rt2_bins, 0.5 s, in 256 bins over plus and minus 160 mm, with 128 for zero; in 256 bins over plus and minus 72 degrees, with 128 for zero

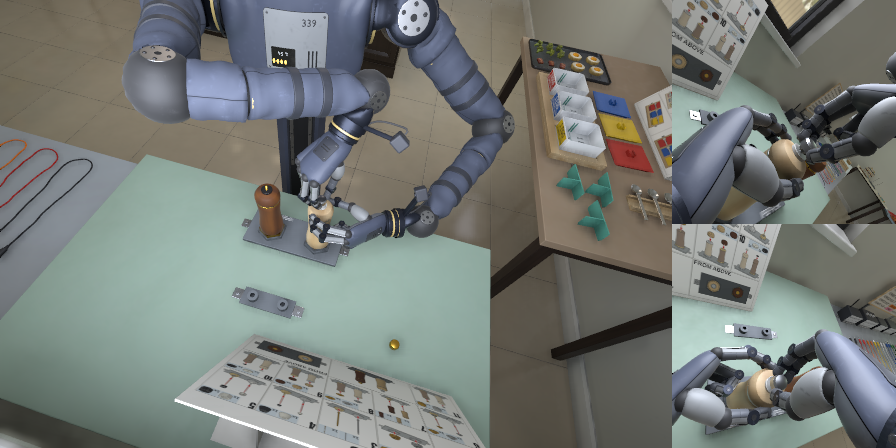R 379 62 189, 0 0 -100, 65 -76 0, 12, tips 15 32 124, 23 60 125, 7 58 124, -10 43 56, -22 42 50. L 383 67 150, -50 -87 0, -87 50 0, 47, tips 15 -15 124, 24 -76 125, 6 -77 125, -10 -42 56, -22 -42 51. Base. Camera 788 42 711, -55 8 -83, 1 100 9

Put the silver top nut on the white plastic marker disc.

0 128 128 128 128 128 133 199 126 113 131 129 139 131 128 136 130 128 128 128 128 128 128 128 128 128 128 128 128 169 128 128 128 128 128 128 128 128 128 128 128 128 128 128 128 128 128 128
